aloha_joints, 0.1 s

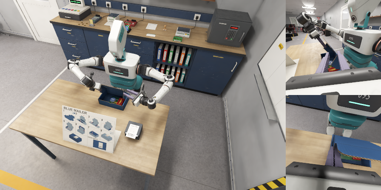R joints 114 21 -97 78 -41 111 -117, 370 -89 957, -50 2 -87, 0 100 3, 2. L joints 116 59 -115 84 1 92 -83, 396 176 1032, -38 -90 -21, -92 36 14, 34. Torso joints 195. Base. Camera 1180 508 1952, -65 -16 -75, -27 96 3
[2.025, 1.038, -2.014, 1.462, 0.020, 1.599, -1.448, 0.26, 1.997, 0.366, -1.697, 1.359, -0.710, 1.930, -2.043, 0.01, 0.195, 0.000, 0.000, 0.000]

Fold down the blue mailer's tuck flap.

[2.063, 1.210, -2.068, 1.680, 0.092, 1.363, -1.221, 0.26, 1.997, 0.368, -1.696, 1.362, -0.712, 1.928, -2.045, 0.00, 0.194, 0.000, 0.000, 0.000]
